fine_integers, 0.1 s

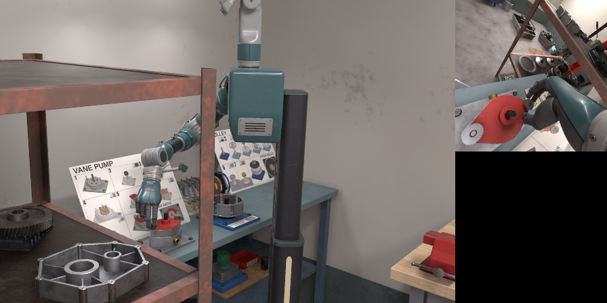R 350 5 93, 1 -1 -100, 4 100 -1, 32, tips 15 23 124, 24 70 125, 6 70 125, -10 41 64, -21 39 58. Base. Camera 138 1567 706, -2 -97 -23, -100 1 3
35036,486,9260,626,31259,-186,3193,1484,2314,12414,2357,7023,12488,610,6992,12523,-978,4110,6435,-2098,3869,5831,0,0,0

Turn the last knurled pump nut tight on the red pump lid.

35061,701,9225,-6705,30613,-107,2644,1484,2514,12414,2357,6907,12488,610,6792,12523,-984,3978,6569,-2055,3888,5884,-6,-7,0
